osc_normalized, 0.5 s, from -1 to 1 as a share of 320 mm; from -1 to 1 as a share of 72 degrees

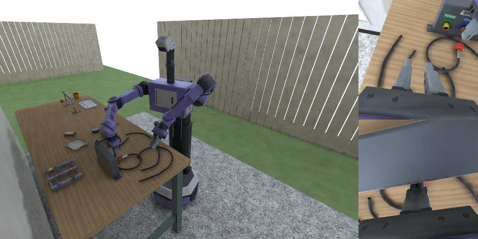R 585 -92 78, -9 2 -100, -27 -96 0, 2. L 467 112 143, 68 -19 -70, -27 -96 0, 28. Base. Camera 1176 696 804, -78 -43 -46, -48 88 1

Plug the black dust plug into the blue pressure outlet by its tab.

[0.025, -0.006, -0.003, 0.000, 0.000, 0.000, 1.00, 0.000, 0.000, 0.000, 0.000, 0.000, 0.000, 0.41, 0.000, 0.000, 0.000]
